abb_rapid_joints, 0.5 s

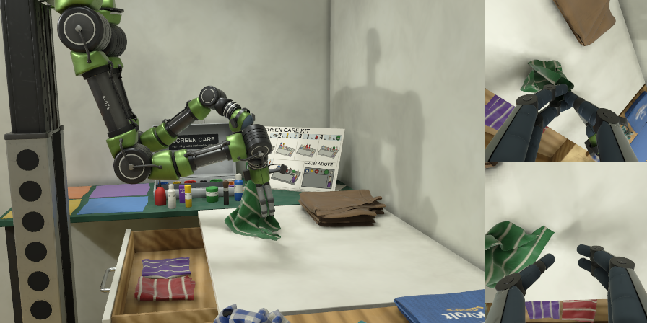R joints 5 11 94 43 -97 90, 569 -182 914, 17 3 -98, 1 -100 -3, 34, tips 0 -26 146, 12 25 147, -12 25 146. L joints -21 7 118 18 -66 154, 563 -3 1057, 35 -16 -92, 63 -69 36, 0, tips 0 5 144, 12 -6 147, -12 3 144. Torso joints 699. Base. Camera 297 -1696 1326, 13 98 -17, 99 -14 -2
T_ROB_R: MoveAbsJ [5.0,11.2,93.9,43.1,-97.1,89.9], vmax, fine, tool0;
T_ROB_R: g_MoveTo 33.9;
T_ROB_R: Set_thumb [0.0,-26.1,145.5];
T_ROB_R: Set_index [11.5,24.6,146.7];
T_ROB_R: Set_middle [-11.5,25.2,146.2];
T_ROB_L: MoveAbsJ [-21.0,6.9,118.3,18.3,-66.1,154.2], vmax, fine, tool0;
T_ROB_L: g_MoveTo 0.0;
T_ROB_L: Set_thumb [0.0,5.3,144.4];
T_ROB_L: Set_index [11.5,-5.9,146.8];
T_ROB_L: Set_middle [-11.5,3.3,144.1];
Set_torso [698.5];
Set_base [0.0,0.0,0.0];

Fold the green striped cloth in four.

T_ROB_R: g_MoveTo 34.2;
T_ROB_R: Set_thumb [0.0,-26.3,146.0];
T_ROB_R: Set_index [11.5,24.9,146.8];
T_ROB_R: Set_middle [-11.5,25.3,146.2];
T_ROB_L: MoveAbsJ [-20.8,8.8,121.8,23.3,-71.4,143.1], vmax, fine, tool0;
T_ROB_L: g_MoveTo 0.6;
T_ROB_L: Set_thumb [0.0,-24.7,123.7];
T_ROB_L: Set_index [11.5,20.7,131.3];
T_ROB_L: Set_middle [-11.5,21.9,132.2];
